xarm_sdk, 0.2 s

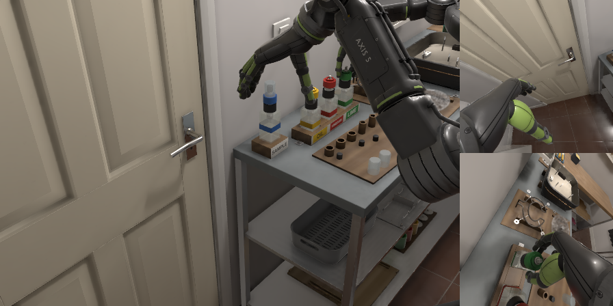R 502 -439 157, 10 19 -98, -51 -83 -21, 47, tips 15 16 124, 24 78 125, 6 78 125, -10 40 66, -21 39 59. L 462 338 443, 0 0 -100, -100 0 0, 96, tips 15 12 123, 21 -106 124, 4 -106 125, -13 -107 122, -28 -104 102. Base. Camera 190 1091 831, 38 -75 -54, -90 -42 -4
right.set_servo_cartesian([502.3, -438.9, 157.2, -167.9, 0.9, -31.3])
right.set_gripper_position(415)
right.move_thumb(15.0, 16.2, 124.1)
right.move_index(23.8, 78.0, 125.1)
right.move_middle(6.4, 78.1, 125.0)
right.move_ring(-9.6, 40.3, 65.8)
right.move_little(-21.2, 38.7, 59.4)
left.set_servo_cartesian([462.2, 337.9, 442.5, 179.8, -0.2, -89.9])
left.set_gripper_position(850)
left.move_thumb(15.0, 12.0, 123.1)
left.move_index(21.1, -105.6, 124.2)
left.move_middle(4.0, -106.2, 125.3)
left.move_ring(-12.5, -106.9, 121.5)
left.move_little(-28.1, -104.4, 102.2)
base.move(0.0, 0.0, 0.0)

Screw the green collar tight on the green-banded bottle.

right.set_servo_cartesian([502.4, -438.8, 157.3, -167.6, 0.4, -5.1])
right.set_gripper_position(413)
right.move_thumb(15.1, 16.0, 124.1)
right.move_index(23.8, 77.1, 125.1)
right.move_middle(6.4, 77.6, 124.9)
right.move_ring(-9.6, 40.3, 65.2)
right.move_little(-20.9, 38.7, 58.9)
left.set_servo_cartesian([462.4, 337.9, 442.4, 179.8, -0.2, -89.9])
base.move(0.1, 0.0, 0.0)
